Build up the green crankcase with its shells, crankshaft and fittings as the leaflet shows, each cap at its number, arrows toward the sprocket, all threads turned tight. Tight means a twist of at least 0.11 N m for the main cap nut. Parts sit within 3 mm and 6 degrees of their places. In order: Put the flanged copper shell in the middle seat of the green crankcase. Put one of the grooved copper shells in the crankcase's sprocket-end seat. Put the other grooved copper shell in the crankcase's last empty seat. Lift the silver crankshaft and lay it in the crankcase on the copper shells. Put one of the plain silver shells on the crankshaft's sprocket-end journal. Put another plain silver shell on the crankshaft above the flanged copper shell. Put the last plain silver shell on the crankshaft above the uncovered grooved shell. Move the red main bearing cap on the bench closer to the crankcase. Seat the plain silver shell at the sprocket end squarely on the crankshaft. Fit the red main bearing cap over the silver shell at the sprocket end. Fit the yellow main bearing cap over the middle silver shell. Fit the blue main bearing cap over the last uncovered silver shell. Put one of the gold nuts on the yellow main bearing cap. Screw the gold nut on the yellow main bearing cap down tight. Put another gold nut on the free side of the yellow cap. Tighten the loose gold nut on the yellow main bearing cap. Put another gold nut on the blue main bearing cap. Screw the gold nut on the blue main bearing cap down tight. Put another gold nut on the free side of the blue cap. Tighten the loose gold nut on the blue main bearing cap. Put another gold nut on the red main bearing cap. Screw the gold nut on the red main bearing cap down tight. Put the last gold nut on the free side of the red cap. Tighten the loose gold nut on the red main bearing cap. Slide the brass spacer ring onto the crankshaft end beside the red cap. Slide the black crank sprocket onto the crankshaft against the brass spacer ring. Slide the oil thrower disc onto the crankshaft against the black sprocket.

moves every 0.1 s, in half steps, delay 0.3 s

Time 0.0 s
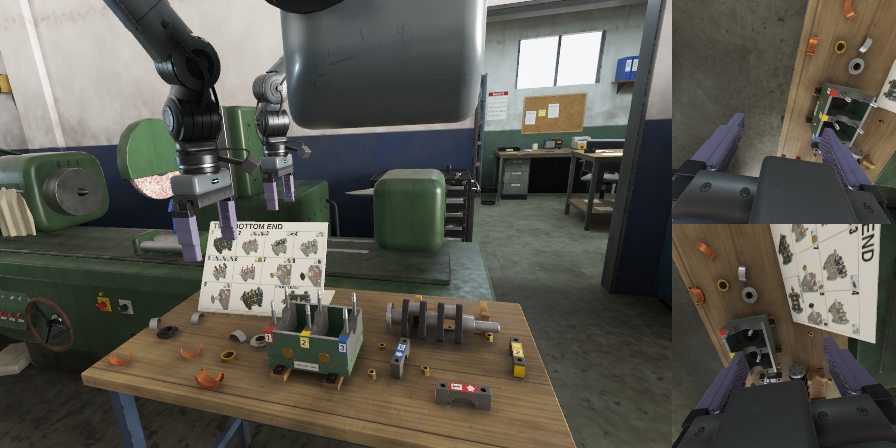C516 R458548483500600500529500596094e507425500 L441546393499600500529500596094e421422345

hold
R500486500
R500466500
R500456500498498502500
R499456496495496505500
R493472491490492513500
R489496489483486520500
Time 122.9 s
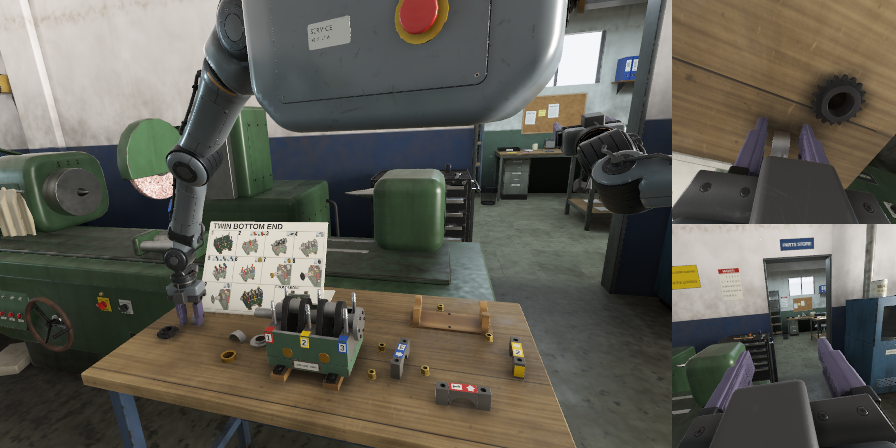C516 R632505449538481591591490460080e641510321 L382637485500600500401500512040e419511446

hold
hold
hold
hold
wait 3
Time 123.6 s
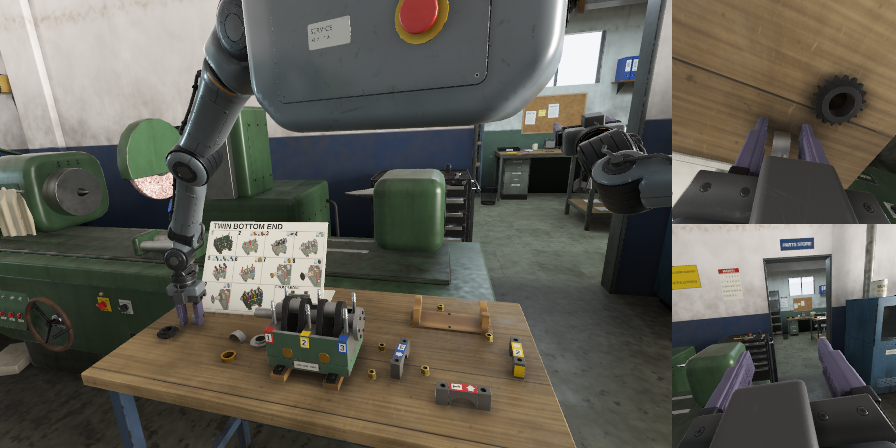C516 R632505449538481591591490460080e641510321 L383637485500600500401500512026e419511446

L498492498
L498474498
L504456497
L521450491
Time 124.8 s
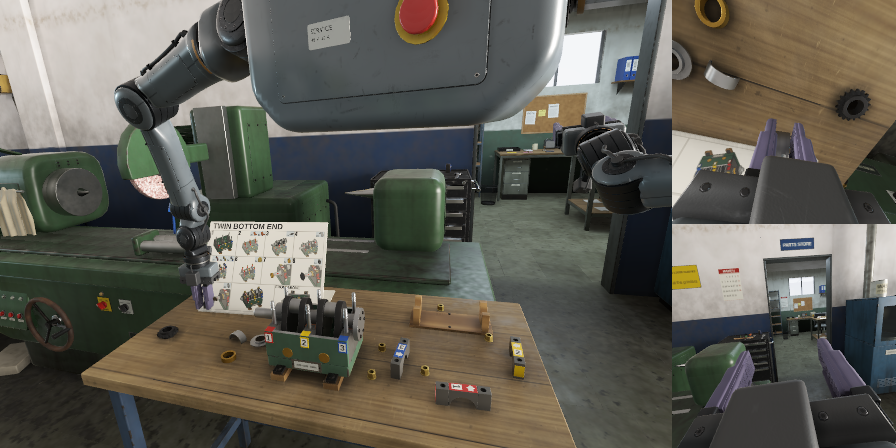C516 R632505449538481591591490460080e641510321 L400618475499600500401499514020e399478445

L583458450498506500500
L585458453
L585460453500504498500
L585462453500506498500
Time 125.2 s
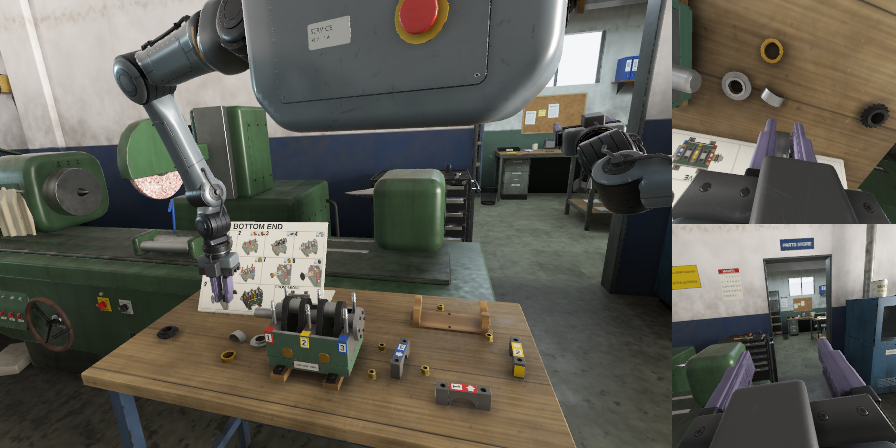C516 R632505449538481591591490460080e641510321 L421606462500600500402500519020e399464449

L583462452500506500500
L585462453500504500500
L587464451500504500500
L585466451498504500500
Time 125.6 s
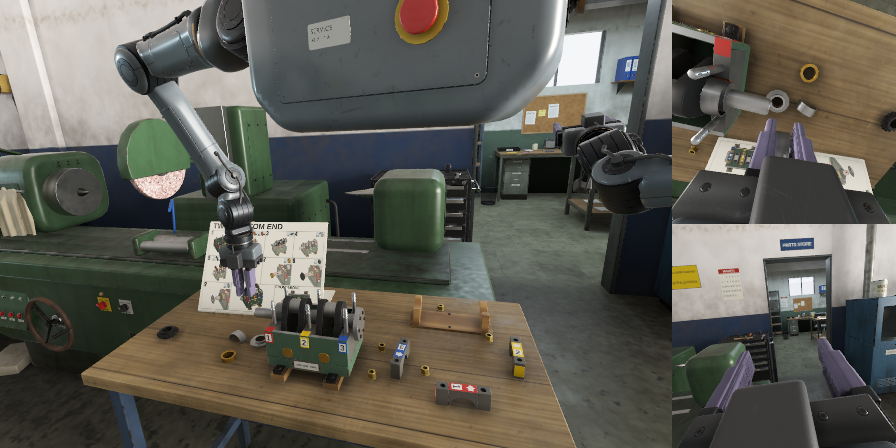C516 R632505449538481591591490460080e641510321 L439597452500600500403500522020e400462450

L587470451498504500500
L587476449500504500500
L583486452500504500500
L570502461500504500500
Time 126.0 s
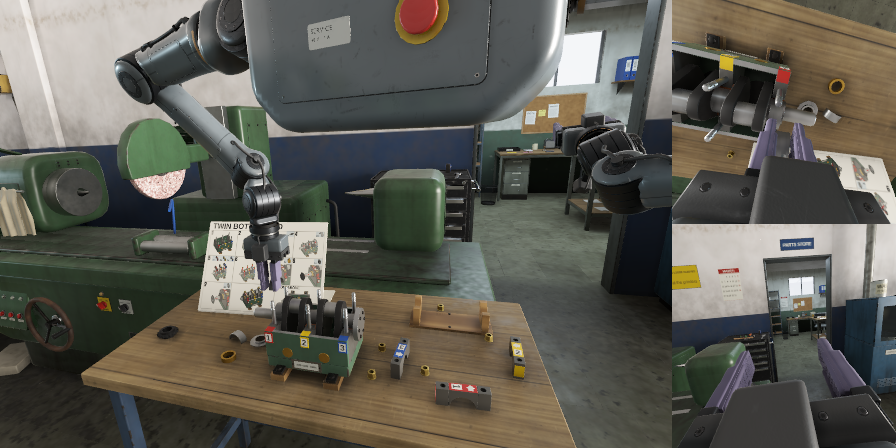C516 R632505449538481591591490460080e641510321 L456590442500600500403500525020e400468449

L548518474500504502500
L522530487
L507530495
hold
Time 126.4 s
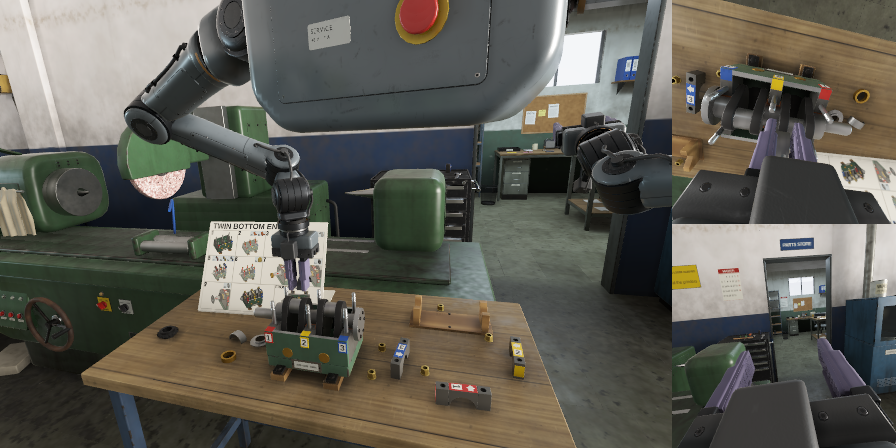C516 R632505449538481591591490460080e641510321 L475587431501600500404501528020e405494443

hold
hold
hold
L498512498500502498500
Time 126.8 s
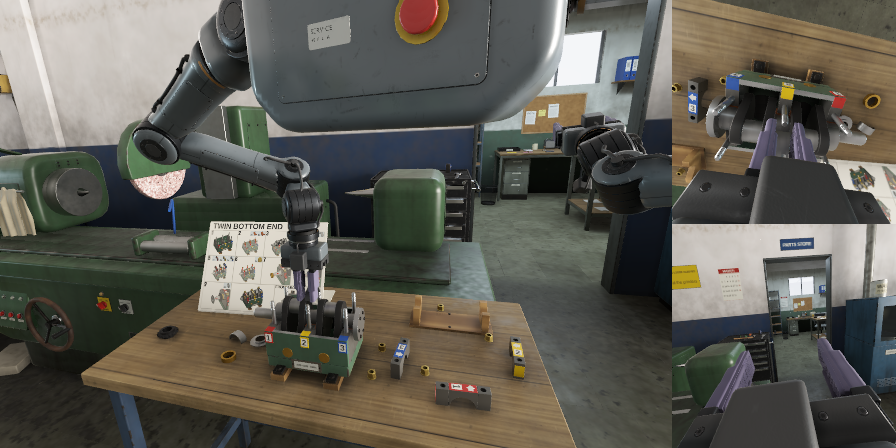C516 R632505449538481591591490460080e641510321 L477592430500600500404500529020e406498442

L496522497e494500487
L496528499500502500500e496508485
L498530500
L500530500
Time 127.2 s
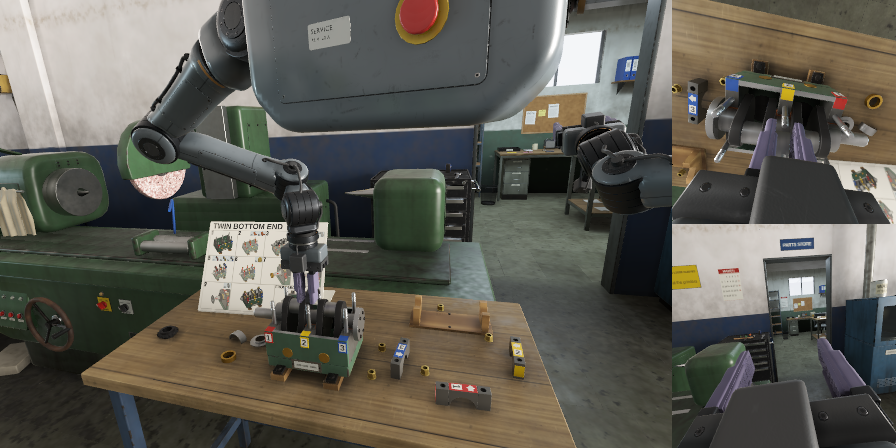C516 R632505449538481591591490460080e641510321 L477594430500600500405500530020e405497442

L500530498
L500528500
L500524500
L500514500
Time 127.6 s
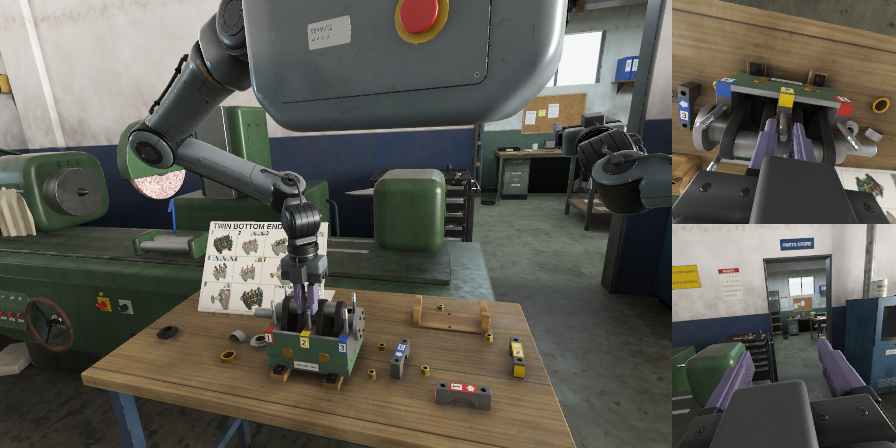C516 R632505449538481591591490460080e641510321 L476600430500600500405500530020e405500439

hold
hold
L500502500500500500512
hold
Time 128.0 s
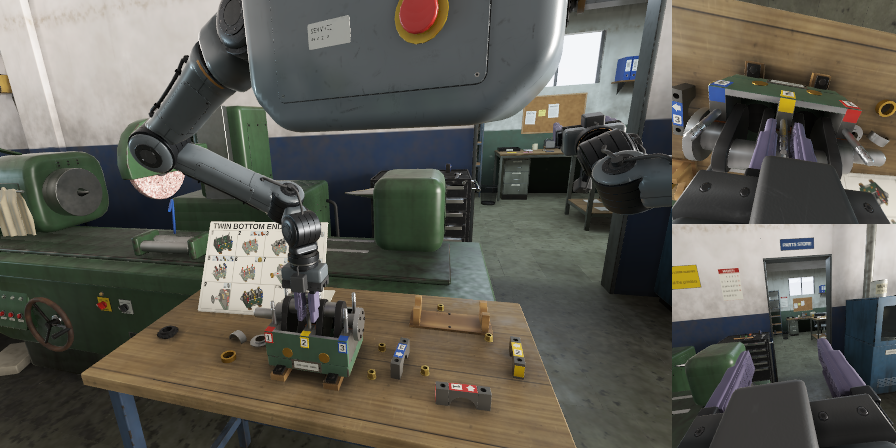C516 R632505449538481591591490460080e641510321 L477604430500600500405500530020e405501437

hold
hold
L500500500
hold
hold
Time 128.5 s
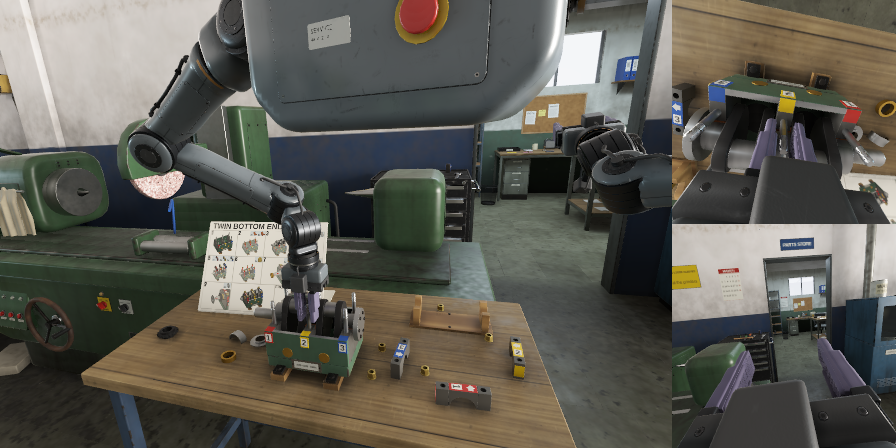C516 R632505449538481591591490460080e641510321 L476604430500600500405500530021e405501437

hold
hold
hold
hold
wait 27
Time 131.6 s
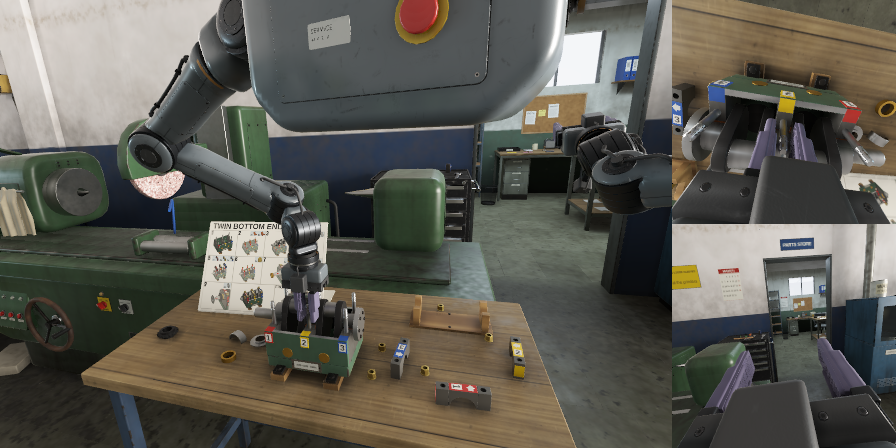C516 R632505449538481591591490460080e641510321 L477604430500600500405500530021e405501437

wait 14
L500498500
L500480500
L500460500
L496452503
L500460502
L502476500
hold
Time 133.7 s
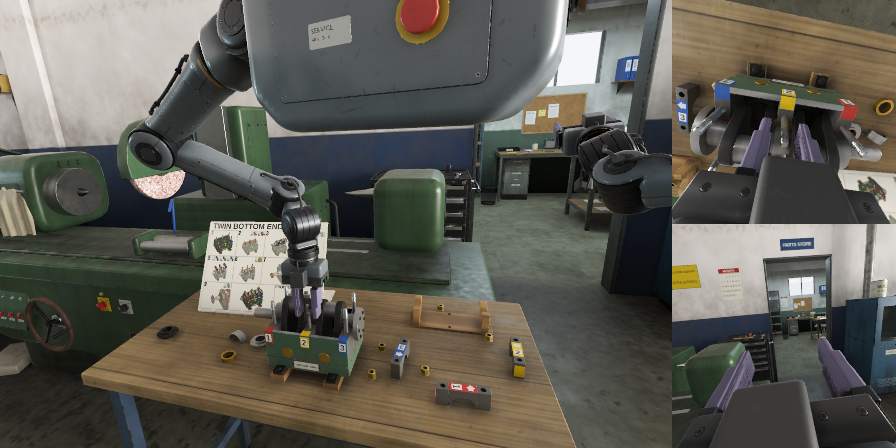C516 R632505449538481591591490460080e641510321 L477600430500600500405500530032e405499439

hold
hold
L489488507500494500508
L474478515500484500500
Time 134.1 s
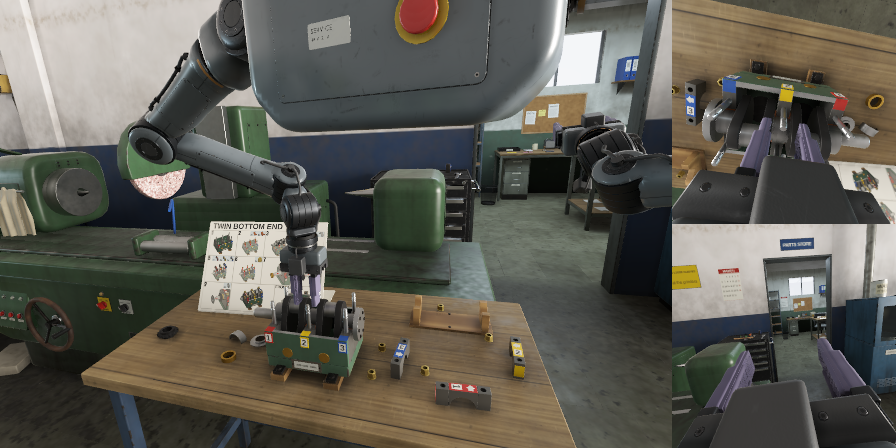C516 R632505449538481591591490460080e641510321 L477594430500600500405500530032e405497440

L447484533500470500500
L427498547500456500500
L416506554500450500500
L416512556500448500500
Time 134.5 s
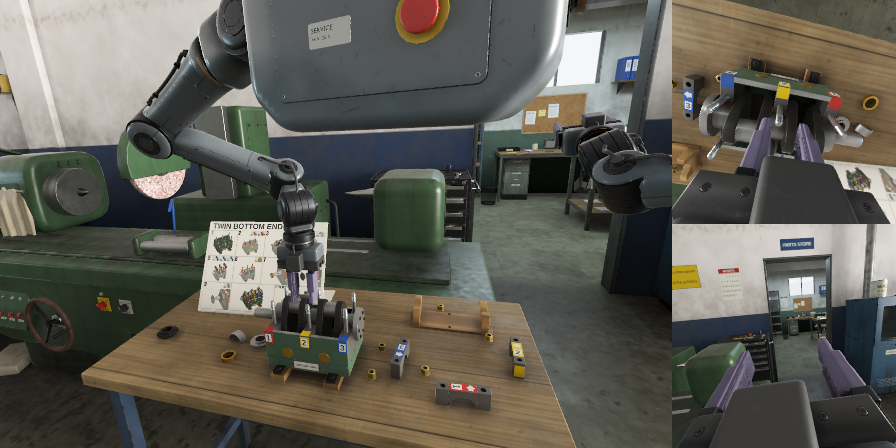C516 R632505449538481591591490460080e641510321 L474592431500600500403500525032e403493442

L414518555500448500500
L412522555500448500500
L414526555502448500500
L416528554502450500500
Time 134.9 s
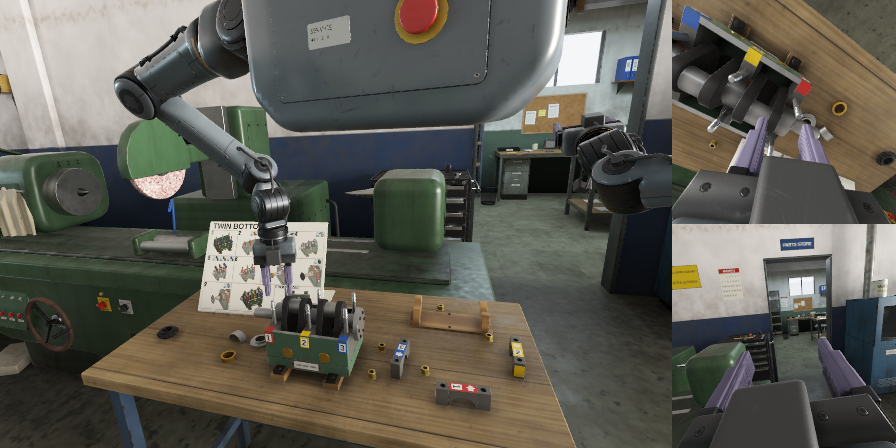C516 R632505449538481591591490460080e641510321 L457593443500600500401500488040e399472447

L419534552500452500500
L421542550500452500500
L426554545500456500500
L432566542502460500500
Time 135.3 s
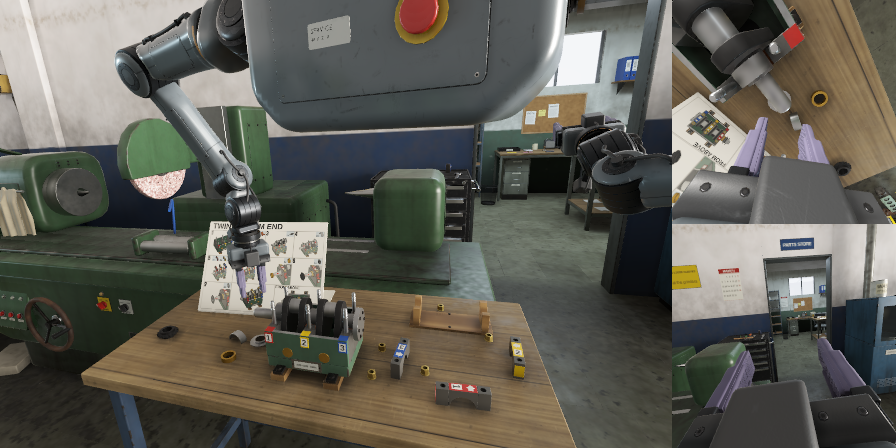C516 R632505449538481591591490460080e641510321 L438599455500600500413500450040e400463450

L445576533502468500500
L460582525500476500500
L478570513500486502500
L493550505502494502500
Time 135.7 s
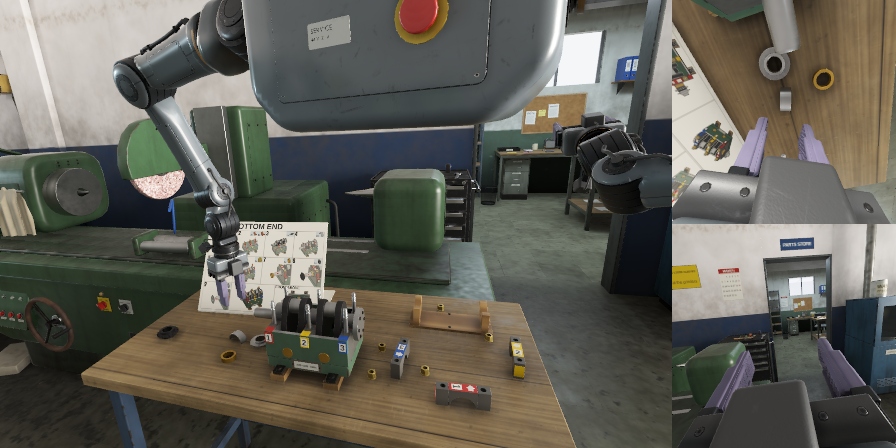C516 R632505449538481591591490460080e641510321 L419613466500600500437500422040e399476445

L498526502
L500508500500500500500
hold
hold
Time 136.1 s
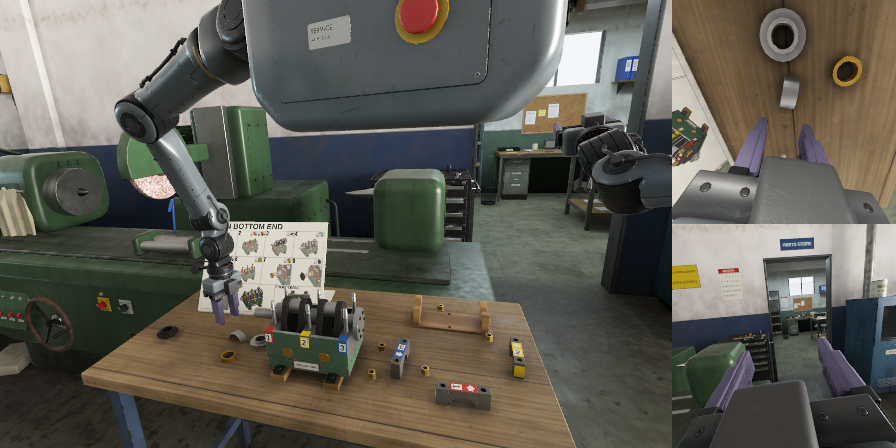C516 R632505449538481591591490460080e641510321 L415626469500600500445500417040e400488441

L498512500
L496524497502498500500
L499530496
L500532498500498500500
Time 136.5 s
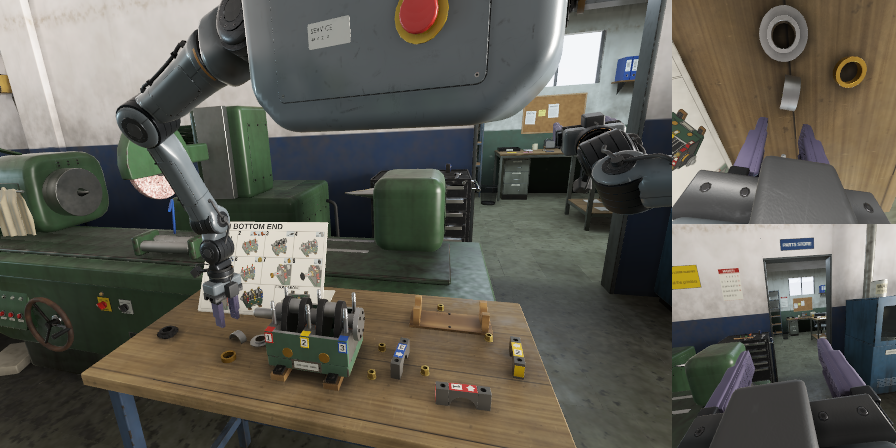C516 R632505449538481591591490460080e641510321 L415627469500600500445500416040e400489441

L500530502
L500524500
L498512500
L498504500
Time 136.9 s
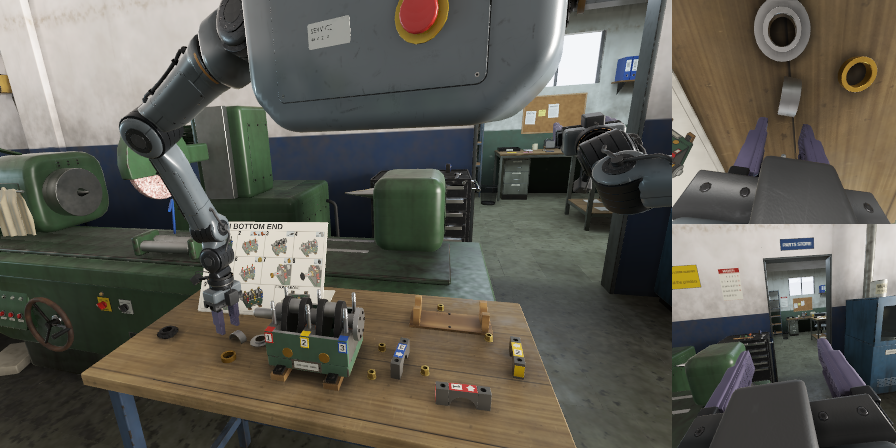C516 R632505449538481591591490460080e641510321 L415633468500600500446500416040e402495439

hold
hold
L502500500500500500460
hold
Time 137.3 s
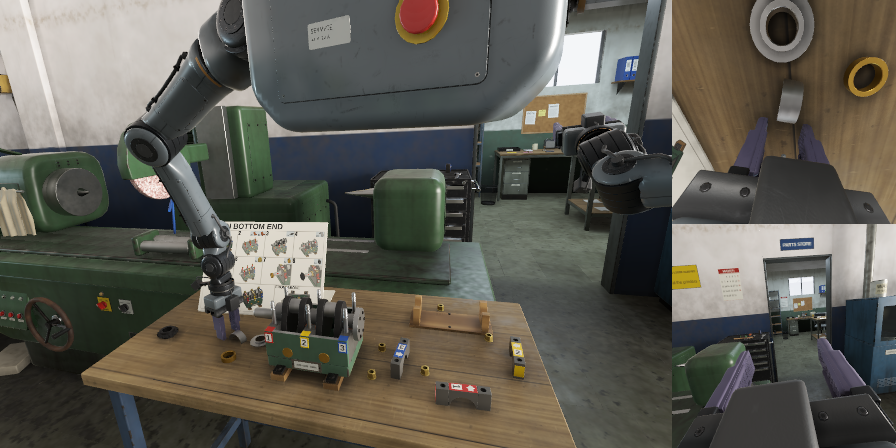C516 R632505449538481591591490460080e641510321 L415637468500600500446500416040e404499438

hold
hold
hold
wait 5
L498496500
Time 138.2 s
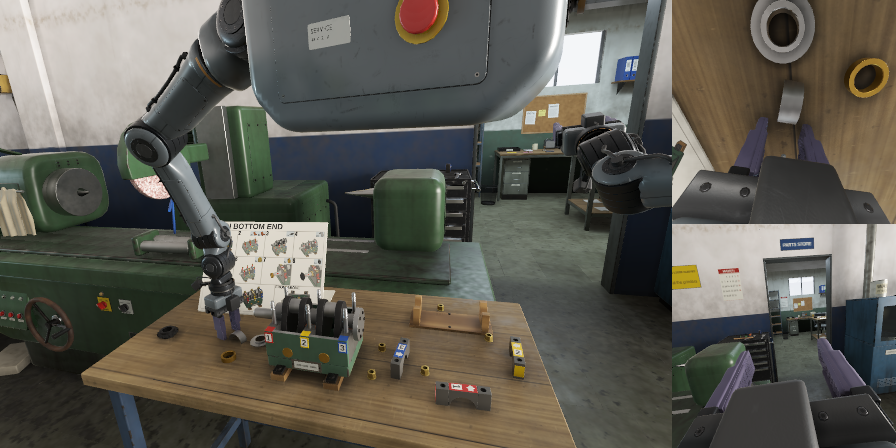C516 R632505449538481591591490460080e641510321 L415637468500600500446500416034e404499438

L498484500
L500468500
L500448500
L500436502
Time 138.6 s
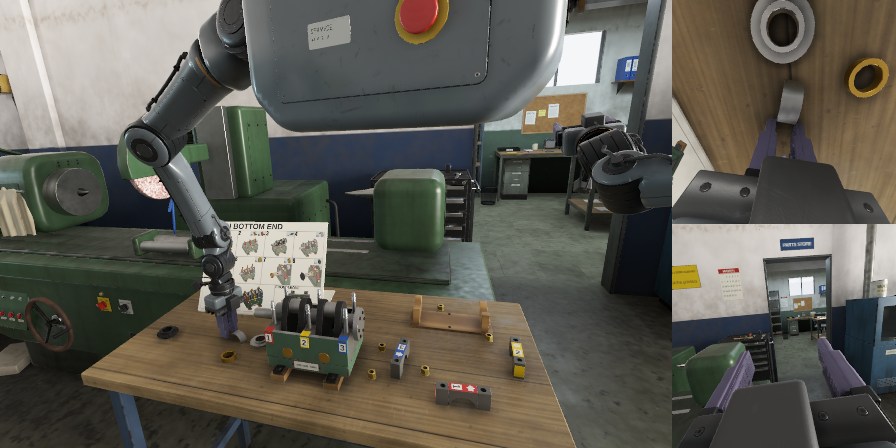C516 R632505449538481591591490460080e641510321 L415637468500600500446500416020e404498438

L500438502
L502450500
hold
L500502498
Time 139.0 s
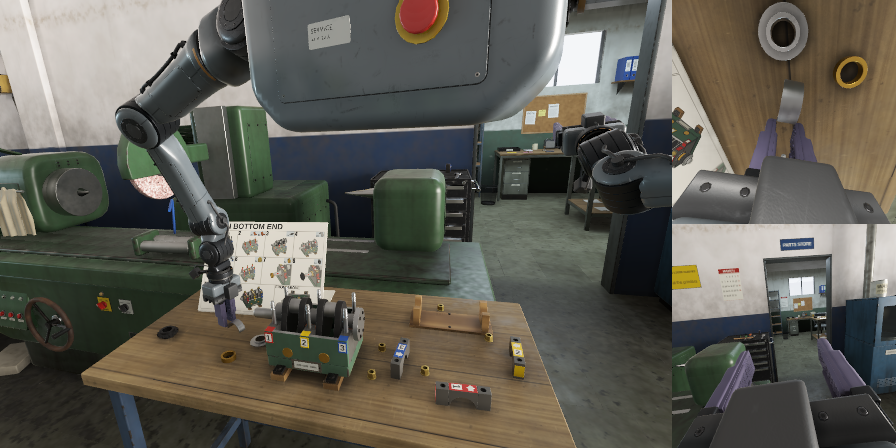C516 R632505449538481591591490460080e641510321 L415624469500600501446500416020e399484442

hold
hold
L500500502
hold
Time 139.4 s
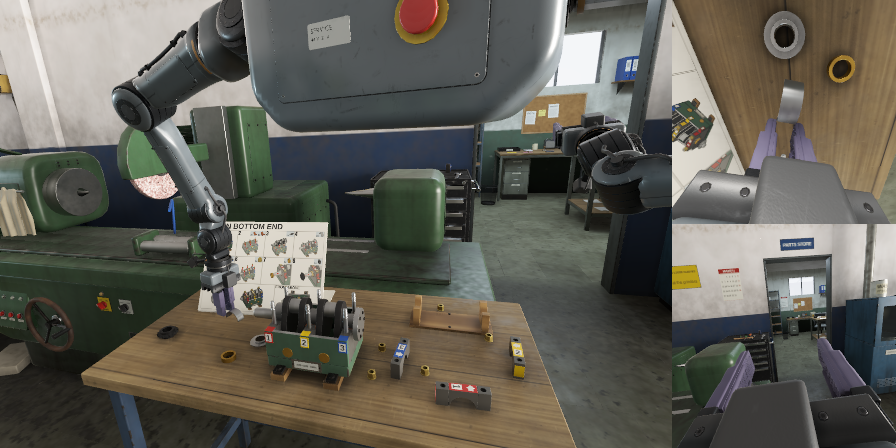C516 R632505449538481591591490460080e641510321 L415620469500600500446500416020e399481443

hold
B500495505
B500485513
B500474521
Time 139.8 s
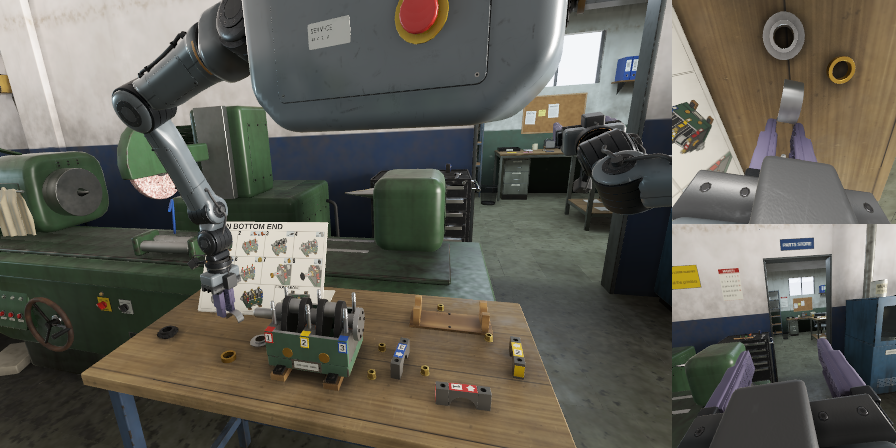C516 R632505449538481591591490460080e641510321 L415620468500600500446500416020e399481443

B501465529
B502456536
B502449542
B502442547
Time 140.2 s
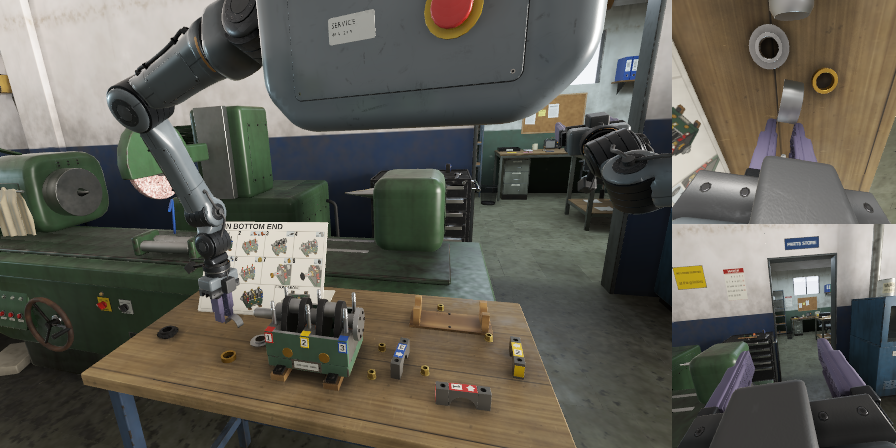C516 R635505451532481593593490466080e651510323 L417620457500600500452500413020e403481430

B503438551
B503435554
B503434555
B503435555
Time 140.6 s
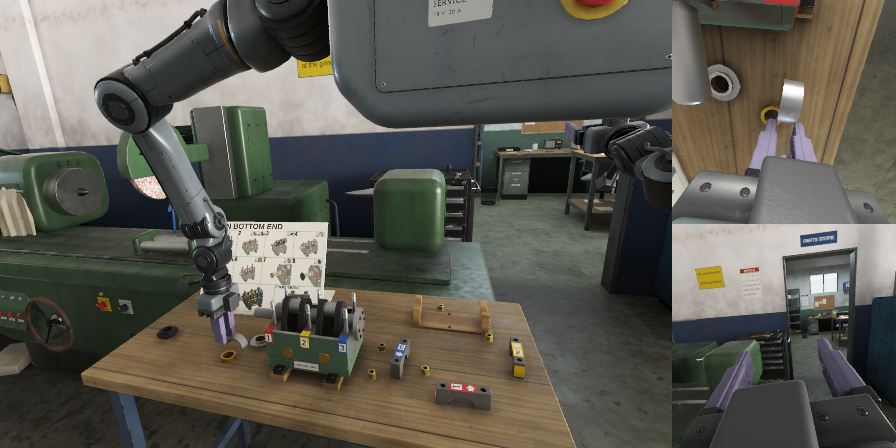C516 R642505454521481596597490477080e670510328 L425620434500600500463500407020e412481410

B503437553
B503441550
B503446545
B502453539
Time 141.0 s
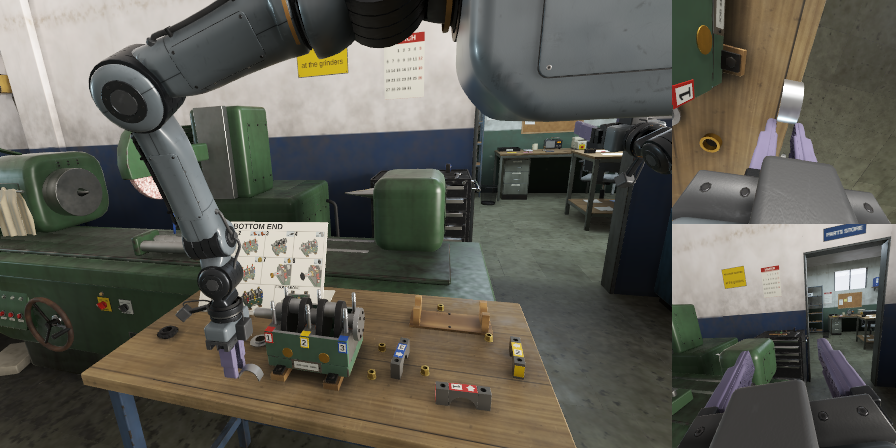C516 R651505461504481598599490494080e699510342 L440621404500600500479500402020e431481378

B501460533
B501469526
B500480517
B500490508
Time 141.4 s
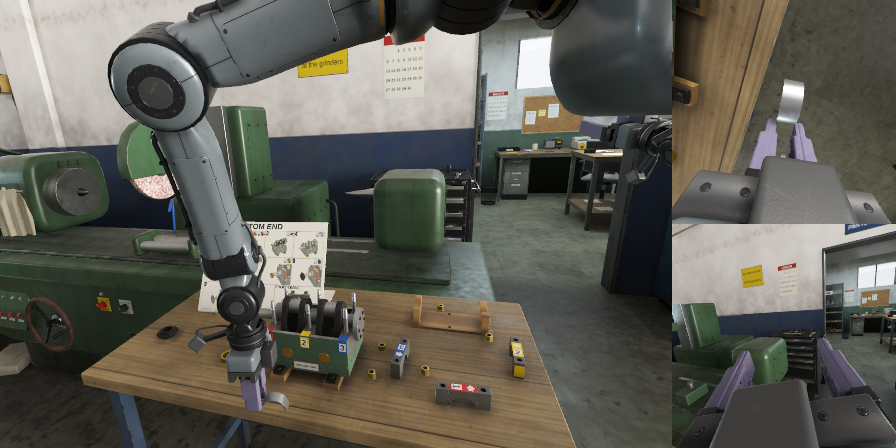C516 R657505467491481598599490507080e722510356 L456621382500600500492500400020e451481354

hold
hold
hold
hold
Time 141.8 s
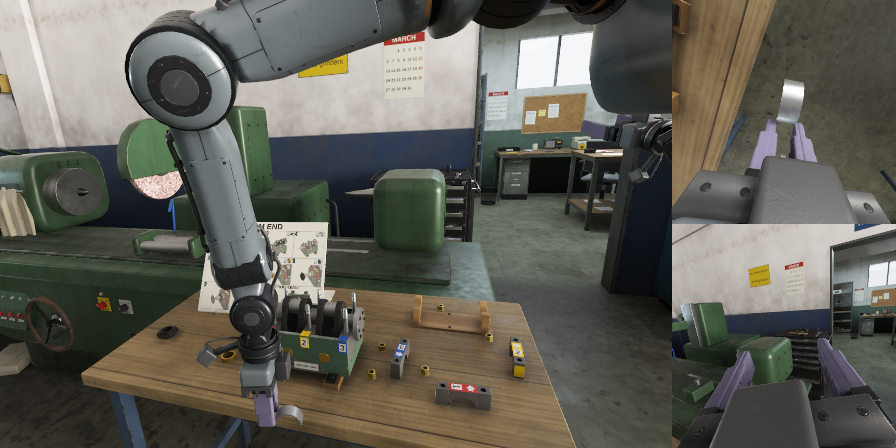C516 R658505469486481597599490512080e730510363 L461621376500600500497500400020e460481345

hold
hold
L500496502
L507480507500494500500
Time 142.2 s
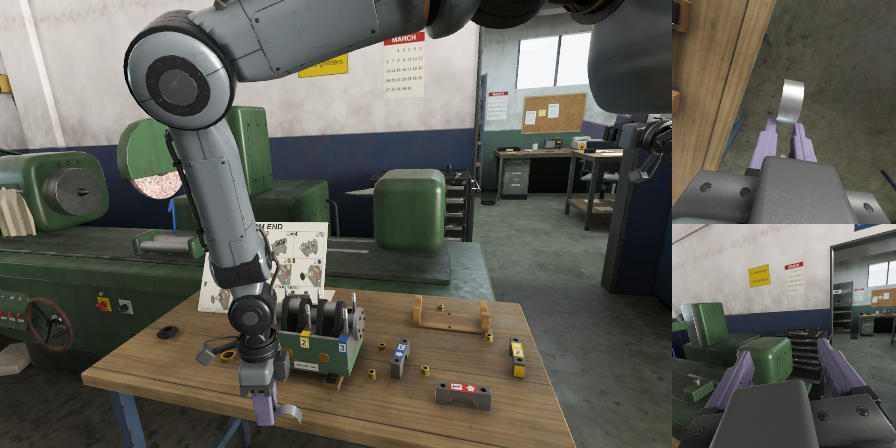C516 R658505469487481597599490512080e730510363 L461620376500600500496500400020e460481346

L514462518500486500500
L527448538500470500500
L543440556500456500500
L552440565500448500500
L556444568500446500500
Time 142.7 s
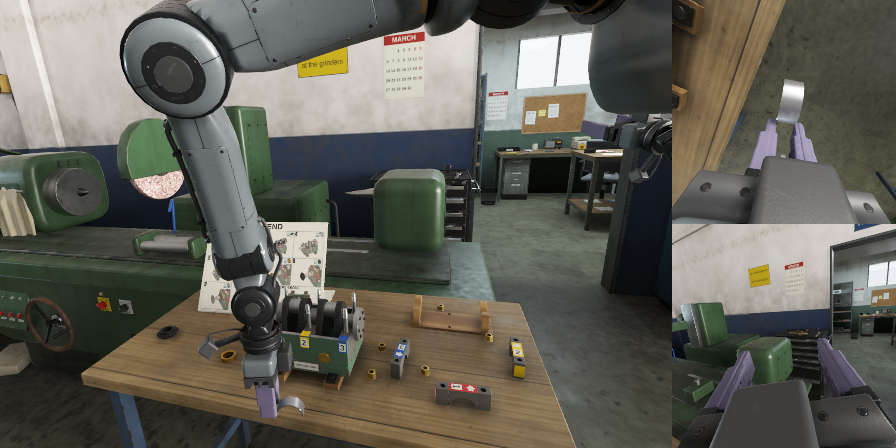C516 R658505469487481597599490512080e730510363 L462616378500600500502500400020e459477347

L555450570500444498500
L557452572500442498500
L557454574498440500500
L559456574498440500500
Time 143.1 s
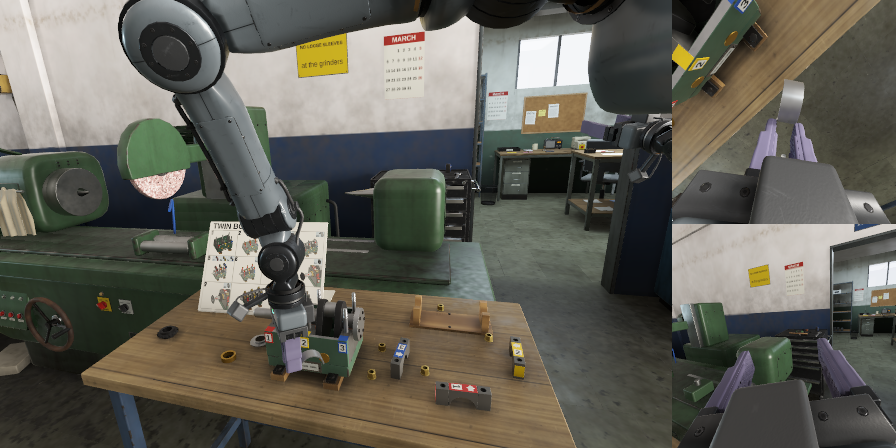C516 R658505469487481597599490512080e730510363 L475601393500600501543501410020e458472351

L561460574500440500500
L559466574500440500500
L550484563500448500500
L538500549500460500500e527552538
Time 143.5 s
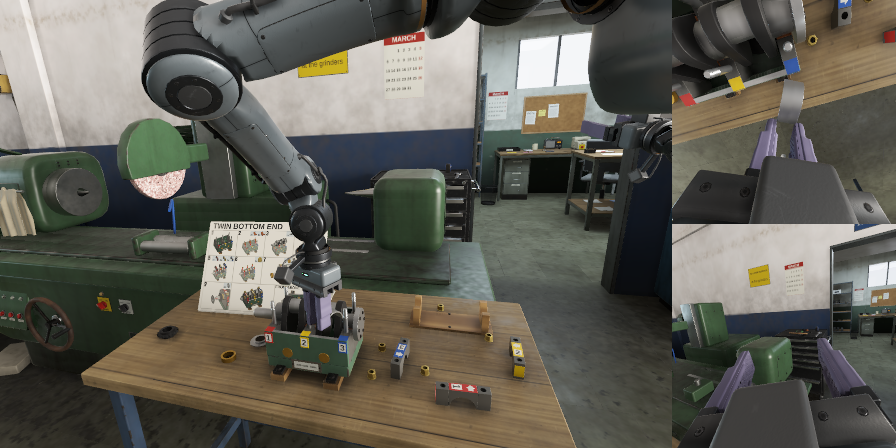C516 R658505469487481597599490512080e730510363 L488591410500600500579500438020e461484353

L521518527500478500500e516526528
L507528511500492500500e510514513
L502520500
hold
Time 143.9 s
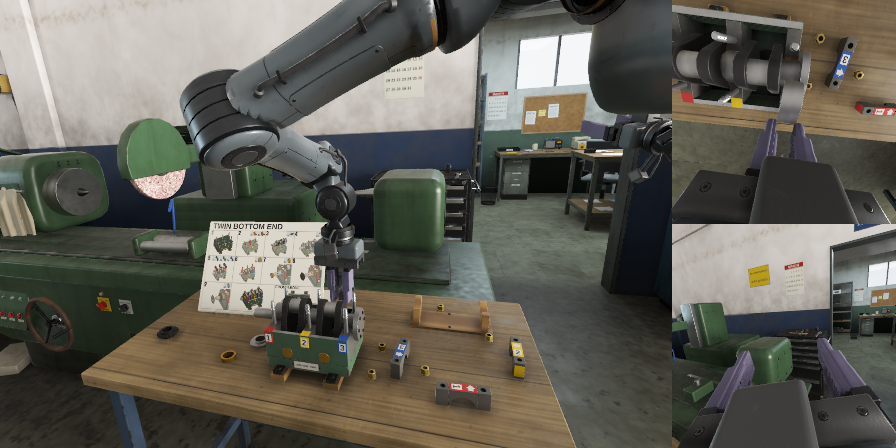C516 R658505469487481597599490512080e730510363 L497588422500600500594500467020e466495359

hold
hold
L500512502
L499522504500498502500
